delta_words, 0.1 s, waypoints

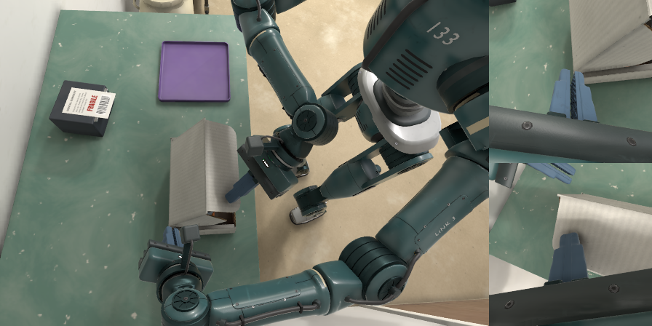R 23 554 147, -61 67 -41, -55 1 83, 0. L -96 591 76, -26 74 62, 87 45 -17, 4. Base. Camera 744, 8 93 36, 100 -8 0

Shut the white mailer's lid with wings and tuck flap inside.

R right 0 tipaway 0 L left 3 down 3 away 16 tipleft 2 close 4 B500500500
